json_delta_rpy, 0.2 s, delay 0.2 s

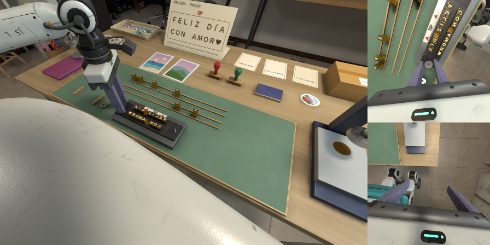R 270 -336 1039, 0 0 -100, 0 -100 0, 128. L 298 414 813, 0 0 -100, -77 -64 0, 34. Base. Head 35 53. Camera 131 43 1178, 49 35 -80, 58 -82 0

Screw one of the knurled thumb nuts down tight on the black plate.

{"left": {"rotation": {"roll": 0.0, "pitch": 0.0, "yaw": 0.2}, "grip": 0.00}}
